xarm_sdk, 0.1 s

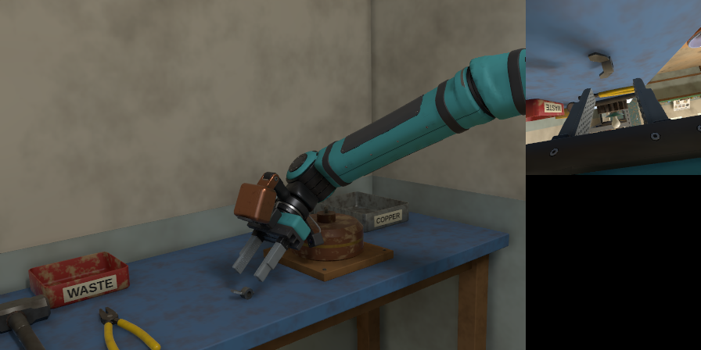R 444 564 53, -45 62 -64, -81 -59 0, 50. Base. Camera -499 626 405, 98 -10 -19, -11 -99 -4
arm.set_servo_cartesian([444.2, 564.4, 52.8, 180.0, 50.3, -54.0])
arm.set_gripper_position(388)
base.move(0.0, 0.0, 0.0)

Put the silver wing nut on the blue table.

arm.set_servo_cartesian([442.2, 568.2, 25.2, 180.1, 50.3, -52.1])
